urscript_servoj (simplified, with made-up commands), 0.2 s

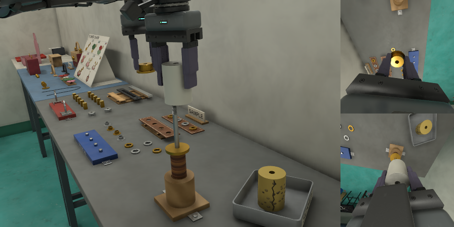R joints -11 2 -26 110 -22 -100 20, 310 -64 280, 0 0 -100, 46 -89 0, 53. L joints -4 17 -42 112 54 -103 67, 321 144 281, 0 0 -100, -97 23 0, 34. Torso joints 756. Base. Camera 67 -605 417, 36 87 -33, 91 -41 -7
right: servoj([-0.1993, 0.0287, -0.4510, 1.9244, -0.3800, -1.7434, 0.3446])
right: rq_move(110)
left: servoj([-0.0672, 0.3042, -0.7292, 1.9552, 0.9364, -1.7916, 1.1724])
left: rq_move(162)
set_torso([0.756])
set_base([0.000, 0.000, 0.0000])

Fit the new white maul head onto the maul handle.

right: servoj([-0.2044, 0.0368, -0.4744, 1.9264, -0.3758, -1.7376, 0.3659])
right: rq_move(140)
left: servoj([-0.0663, 0.3054, -0.7301, 1.9565, 0.9362, -1.7927, 1.1738])
left: rq_move(189)
